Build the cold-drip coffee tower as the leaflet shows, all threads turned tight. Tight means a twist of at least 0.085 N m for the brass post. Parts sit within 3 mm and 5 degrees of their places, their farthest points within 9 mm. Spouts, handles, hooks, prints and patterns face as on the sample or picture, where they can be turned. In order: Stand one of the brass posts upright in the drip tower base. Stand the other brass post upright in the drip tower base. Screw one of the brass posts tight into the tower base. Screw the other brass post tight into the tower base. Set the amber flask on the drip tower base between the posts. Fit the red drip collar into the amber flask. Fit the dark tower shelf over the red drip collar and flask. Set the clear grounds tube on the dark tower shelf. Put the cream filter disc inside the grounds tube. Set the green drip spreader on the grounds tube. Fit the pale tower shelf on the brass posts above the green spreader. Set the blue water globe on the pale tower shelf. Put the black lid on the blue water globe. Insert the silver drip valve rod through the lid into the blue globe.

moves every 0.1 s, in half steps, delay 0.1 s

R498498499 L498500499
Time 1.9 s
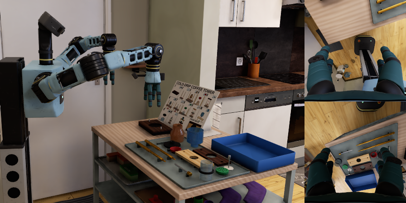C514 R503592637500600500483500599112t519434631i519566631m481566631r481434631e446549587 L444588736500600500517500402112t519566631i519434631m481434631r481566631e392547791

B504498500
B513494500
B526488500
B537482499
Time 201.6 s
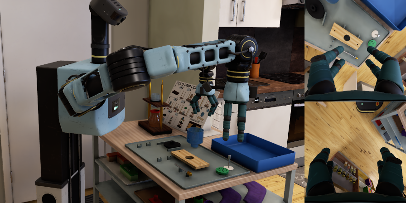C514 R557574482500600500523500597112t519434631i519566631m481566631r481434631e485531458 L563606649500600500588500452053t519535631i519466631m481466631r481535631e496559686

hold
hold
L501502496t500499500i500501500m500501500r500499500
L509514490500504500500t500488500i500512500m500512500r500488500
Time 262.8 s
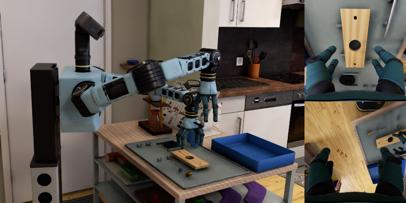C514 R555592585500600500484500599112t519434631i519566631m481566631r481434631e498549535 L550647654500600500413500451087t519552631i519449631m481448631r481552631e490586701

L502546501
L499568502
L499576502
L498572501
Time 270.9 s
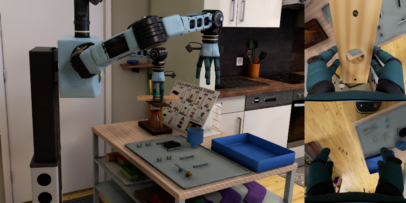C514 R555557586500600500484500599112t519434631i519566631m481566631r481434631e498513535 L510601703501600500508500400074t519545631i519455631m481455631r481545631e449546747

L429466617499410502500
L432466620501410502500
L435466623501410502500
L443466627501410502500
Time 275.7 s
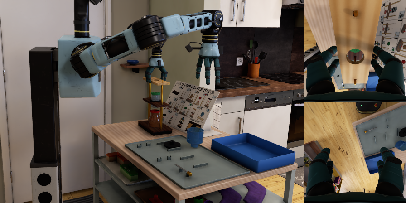C514 R555557586500600499484501599112t519434631i519566631m481566631r481434631e498513535 L510594781500600500591499541081t519549631i519451631m481451631r481549631e440543750

hold
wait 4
L497494497
L497478497
L497458497
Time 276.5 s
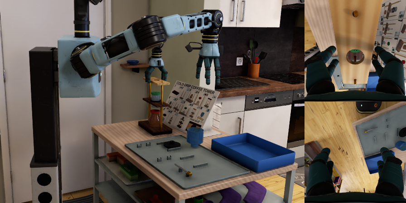C514 R555557586500600499484501599112t519434631i519566631m481566631r481434631e498513535 L510594781500600500591499541088t519552631i519448631m481448631r481552631e440543750

L499440496
L499430496
L499434496
L497446497
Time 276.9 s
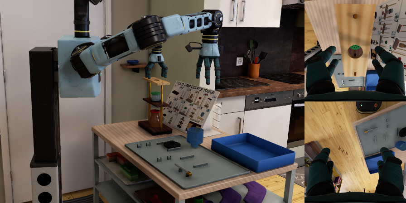C514 R555557586500600499484501599112t519434631i519566631m481566631r481434631e498513535 L510586781501600500591499541088t519552631i519448631m481448631r481552631e440541750

L497466497
hold
hold
hold
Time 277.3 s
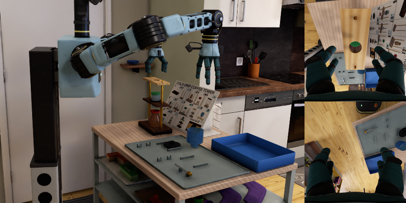C514 R555557586500600499484501599112t519434631i519566631m481566631r481434631e498513535 L510579781501600500591499541088t519552631i519448631m481448631r481552631e441540749

hold
hold
hold
L498496493
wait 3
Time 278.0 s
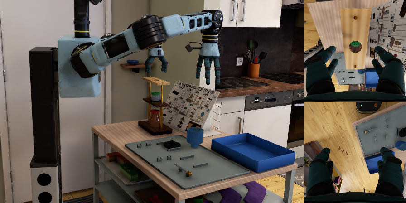C514 R555557586500600499484501599112t519434631i519566631m481566631r481434631e498513535 L510579781500600500591499541088t519552631i519448631m481448631r481552631e441540749

hold
B501498493
B502495479
L500498494 B503491462
B504487447
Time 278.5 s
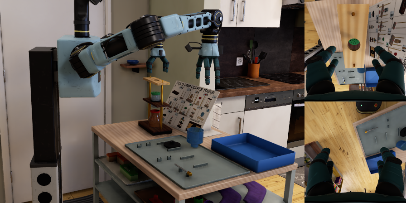C514 R554556583500600499487501599112t519434631i519566631m481566631r481434631e496513533 L514579779501600500592499539088t519552631i519448631m481448631r481552631e445540748

B505484436
B506482430
B506482429
B505483433
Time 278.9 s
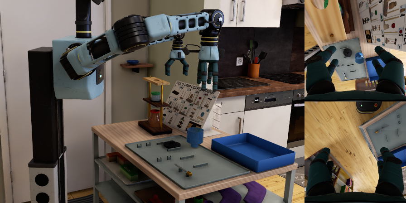C514 R549557552500600500504500600112t519434631i519566631m481566631r481434631e482513514 L543579752500600500597499523088t519552631i519448631m481448631r481552631e469540735

B504486442
B504489455
B503493471
hold
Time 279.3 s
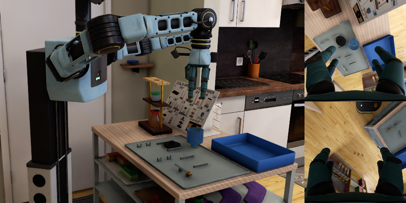C514 R537557525500600500521500598112t519434631i519566631m481566631r481434631e466513499 L565578723501600501600499506088t519552631i519448631m481448631r481552631e490540719

hold
hold
hold
hold
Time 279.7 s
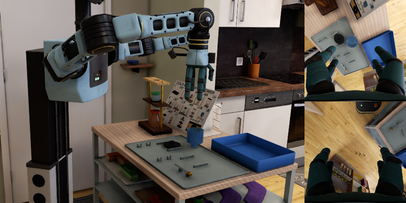C514 R536557522500600500523500597112t519434631i519566631m481566631r481434631e464513497 L568579720501600500600499504088t519552631i519448631m481448631r481552631e492540717

hold
hold
hold
hold
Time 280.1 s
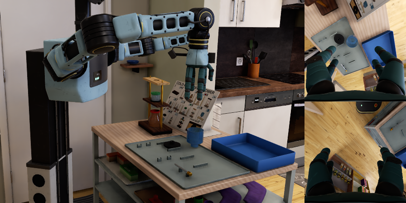C514 R536557522500600500523500597112t519434631i519566631m481566631r481434631e464513498 L568579720501600500600499504088t519552631i519448631m481448631r481552631e492540717

L496502499t500501500i500499500m500499500r500501500
L495520495t500502500i500498500m500498500r500502500
L493542488
L491572481
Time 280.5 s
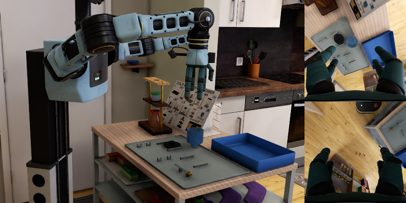C514 R536557523500600499523501597112t519434631i519566631m481566631r481434631e464513498 L568580720501600500600499504090t519553631i519447631m481447631r481553631e492540717

L488596476
L486614474
L486622474
L486624474
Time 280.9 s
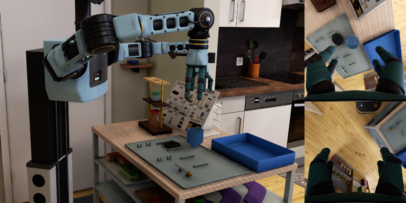C514 R536557522500600500523501597112t519434631i519566631m481566631r481434631e464513498 L567594716500600501600500504092t519554631i519446631m481446631r481554631e490543719

L485624471
L485624471498502499500
L485620471
L488610474
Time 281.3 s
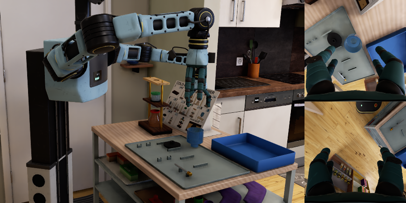C514 R536557522500600500523501597112t519434631i519566631m481566631r481434631e464513498 L565615712500600500600500504092t519554631i519446631m481446631r481554631e489548719

L490594477500500500500
L490574483
L492556485
L494534492
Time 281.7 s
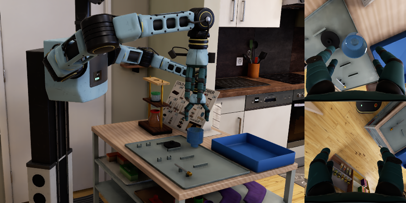C514 R536557522500600499523501597112t519434631i519566631m481566631r481434631e464513498 L564632708500600500600500503092t519554631i519446631m481446631r481554631e491553717

L495516495
hold
hold
hold
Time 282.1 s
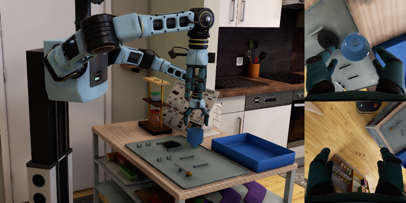C514 R536557522500600499523501597112t519434631i519566631m481566631r481434631e464513497 L563637707500600500600500503092t519554631i519446631m481446631r481554631e492555716

hold
hold
hold
L500496500
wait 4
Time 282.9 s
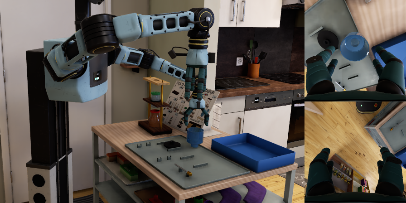C514 R536557522500600499523501597112t519434631i519566631m481566631r481434631e464513498 L564637707500600500600500503092t519554631i519446631m481446631r481554631e492555716

L494516498
L492536498
L492556498
L494562498
L496556499
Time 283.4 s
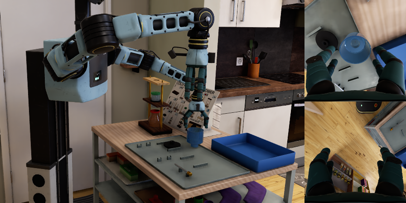C514 R536557522500600500523501597112t519434631i519566631m481566631r481434631e464513498 L563641707500600500600500503092t519554631i519446631m481446631r481554631e492556715

L496546499
L496528499
hold
hold
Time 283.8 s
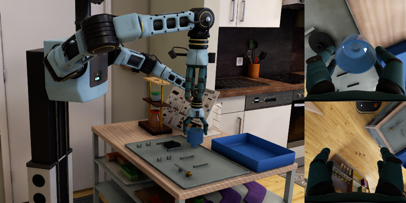C514 R536557522500600499523501597112t519434631i519566631m481566631r481434631e464513497 L563650707500600500600500503092t519554631i519446631m481446631r481554631e494560712

hold
Lt500495500i500504500m500505500r500495500
hold
Lt500495500i500504500m500505500r500495500
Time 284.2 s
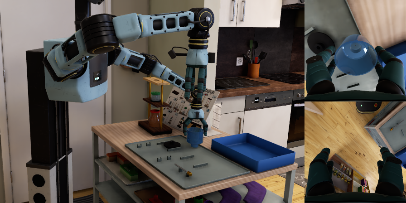C514 R536557522500600499523501597112t519434631i519566631m481566631r481434631e464513497 L563651707500600500600500503088t519552631i519448631m481448631r481552631e494560712

Lt500495500i500504500m500505500r500495500
Lt500495500i500505500m500505500r500495500
Lt500495500m500505500r500495500
Lt500501500i500505500m500499500r500499500
Lt500495500i500507500m500508500r500492500
Lt500489500i500515500m500517500r500484500
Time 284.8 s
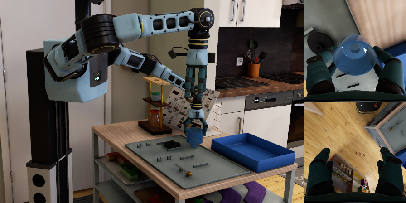C514 R536557522500600499523501597112t519434631i519566631m481566631r481434631e464513498 L563651707500600500600500503079t519547631i519452631m481452631r481547631e494560712

Lt500484499i500522499m500524499r500477499
hold
L499494498
L498478499
L497456497
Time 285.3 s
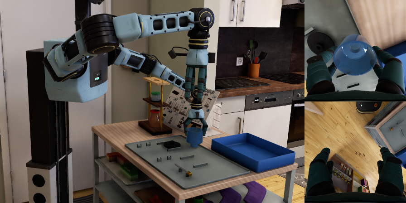C514 R536557522500600499523501597112t519434631i519566631m481566631r481434631e464513497 L563651707500600500600500503075t519545631i519453631m481453631r481545631e494560712

L491438489
L483428477
L469432454
L455438430
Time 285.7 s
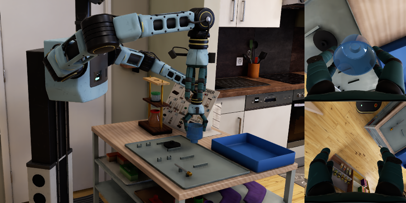C514 R536557522500600499523501597112t519434631i519566631m481566631r481434631e464513497 L562643706500600500600500503075t519545631i519453631m481453631r481545631e492556715

L444442410
L437442402
L435442397e484476514
L433442397e489478509
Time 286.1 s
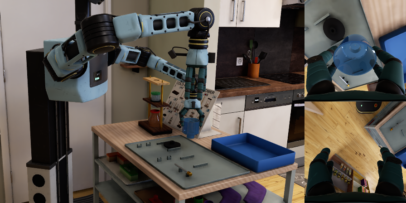C514 R536557522500600499523501597112t519434631i519566631m481566631r481434631e464513498 L554633694501600501600499503075t519545631i519453631m481453631r481545631e486552720

L433442397
L434444399
L440450409
L447456419
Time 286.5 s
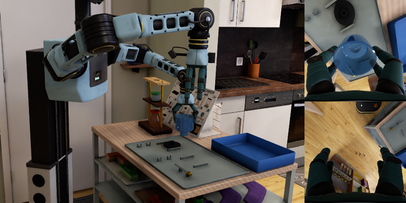C514 R536557522500600499523501597112t519434631i519566631m481566631r481434631e464513498 L544623677501600501600499503075t519545631i519453631m481453631r481545631e484548722

L460464435
L468472450
L479482469
hold
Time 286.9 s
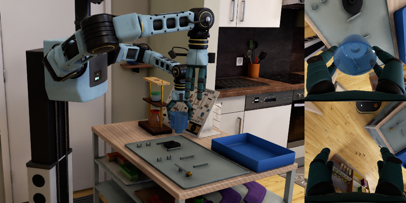C514 R536557522500600500523501597112t519434631i519566631m481566631r481434631e464513498 L537617665501600500600499503075t519545631i519453631m481453631r481545631e485548721

hold
hold
hold
hold
hold
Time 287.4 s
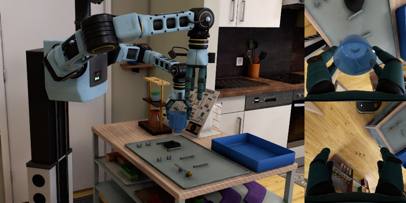C514 R536557522500600500523501597112t519434631i519566631m481566631r481434631e464513497 L536616664500600500600500503075t519545631i519453631m481453631r481545631e486548721

L498500499
hold
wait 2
L496498499 B499500501
B495504511
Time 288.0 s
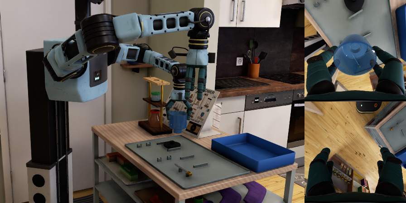C514 R536557522500600500523501597112t519434631i519566631m481566631r481434631e464513497 L536617664500600500600500503075t519545631i519453631m481453631r481545631e486548721

B488510529
B481516546
B477518555
B478518553
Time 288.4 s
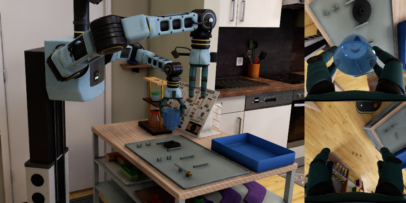C514 R539557537500600500514500599112t519434631i519566631m481566631r481434631e468513505 L526616678500600501599500512075t519545631i519453631m481453631r481545631e474548729

B482515542
B490508523
B497506514
B501512522
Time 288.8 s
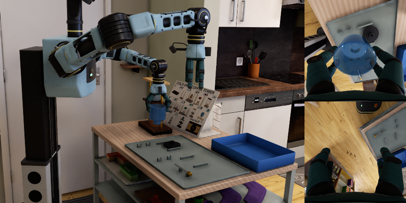C514 R539556560500600499503501600112t519434631i519566631m481566631r481434631e474513519 L511617698500600499597500523075t519545631i519453631m481453631r481545631e453548742

B501524540
B500532553
B500534555
B500529548
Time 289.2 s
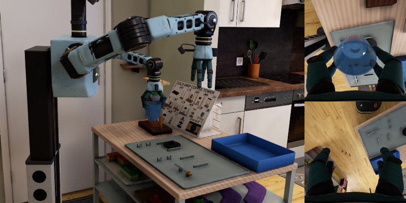C514 R548557582500600500492500600112t519434631i519566631m481566631r481434631e484513534 L504616716500600500594500534075t519545631i519453631m481453631r481545631e441548754

B500519531
hold
hold
hold
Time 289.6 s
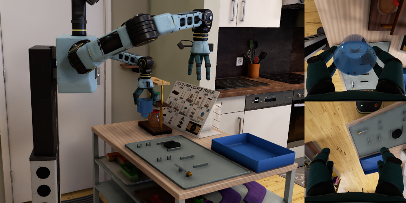C514 R549556602500600499484501599112t519434631i519566631m481566631r481434631e492513550 L495617732500600499591500541075t519545631i519453631m481453631r481545631e428548765

hold
hold
hold
hold
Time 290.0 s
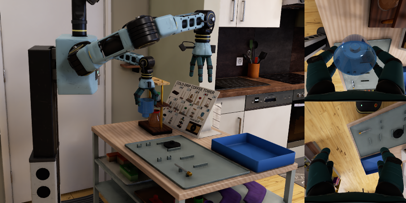C514 R550557599500600500484500599112t519434631i519566631m481566631r481434631e492513549 L496616730500600500591500541075t519545631i519453631m481453631r481545631e429548764

hold
hold
hold
hold
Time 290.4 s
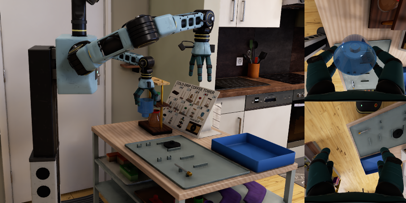C514 R550557599500600500484500599112t519434631i519566631m481566631r481434631e492513549 L496616730500600500591500541075t519545631i519453631m481453631r481545631e428548765

hold
L498476508500506500500
L501448513500514500500
L504412522500524500500
